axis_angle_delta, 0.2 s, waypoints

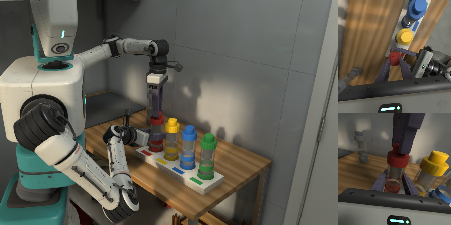R 426 209 946, 74 59 -31, 63 -78 0, 50. L 417 202 1048, 0 0 -100, -45 -89 0, 33. Camera 187 -981 1547, 21 90 -38, 98 -22 4

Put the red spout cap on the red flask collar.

right position: 0.0 0.0 0.0; rotation: -0.10 -0.98 0.19 0.1; gripper: 6.8
left position: 0.0 0.0 -0.1; rotation: -0.17 -0.27 -0.95 0.1; gripper: 4.8
